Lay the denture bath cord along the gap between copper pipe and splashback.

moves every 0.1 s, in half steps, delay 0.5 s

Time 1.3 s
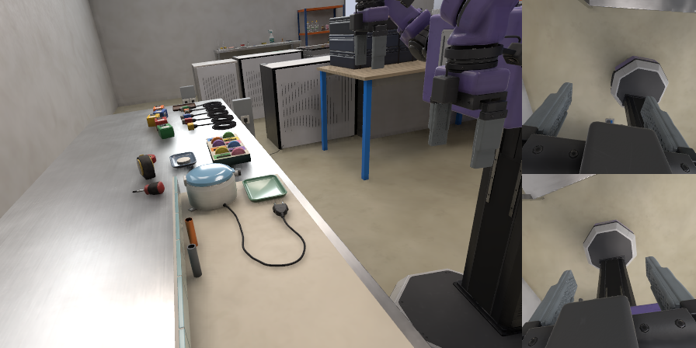C523 R565527471499600500487500599094e584469553 L572552375500600500488500599094e623454426

hold
B504500500
B513500500
B526500500
B539500500
B550500499
B558500499
B563500499
B565500500
B564500500
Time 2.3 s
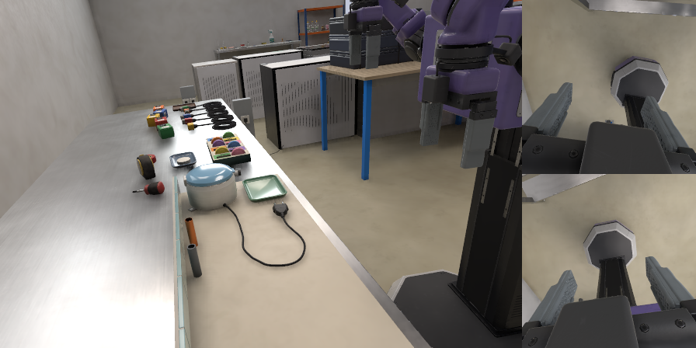C523 R559527471499600500487500599094e579469552 L566551374499600500488500599094e618454425

B560500500
B553500499
B544500499
B532500500
B519500500
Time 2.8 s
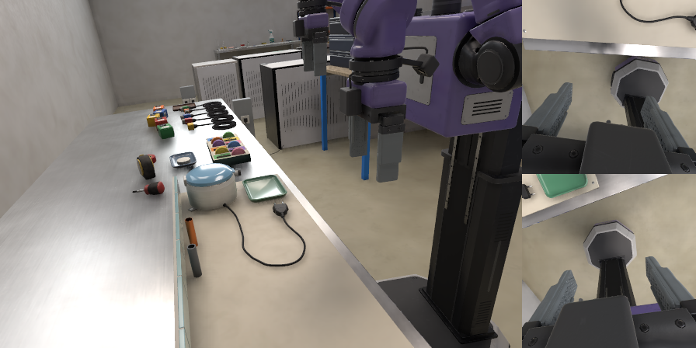C523 R526527467499600500487500599094e549469549 L534552370500600500488500599094e588454422

hold
hold
hold
hold
hold
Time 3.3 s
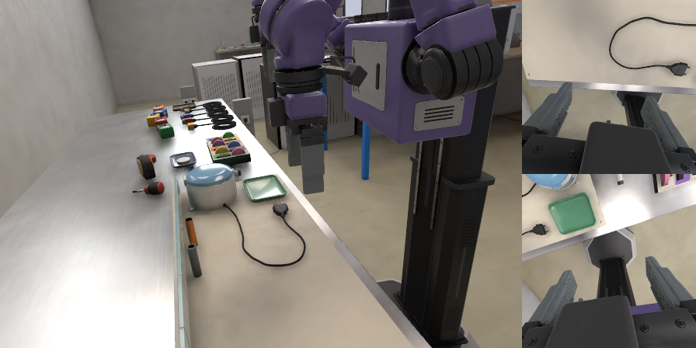C523 R502528464500600500487500599094e524469546 L509552367500600500488500599094e563454418

L470520499500516500460
L443540500500534500460
L416578499500558500460
L402610498500572500479
L410640500500582500500e388552421
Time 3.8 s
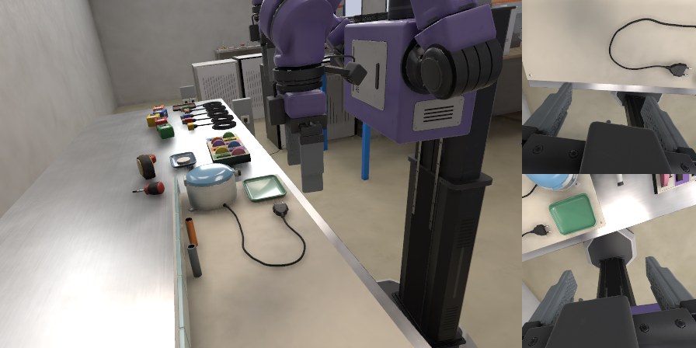C523 R503527464499600500487500599094e522469546 L510552367500600500488500599094e561454418

L428650501500582500500e393564424
L458636502499572502500e416560437
L479606500501556503500e442550449
L493564501500534504500e467530470
Le485514485
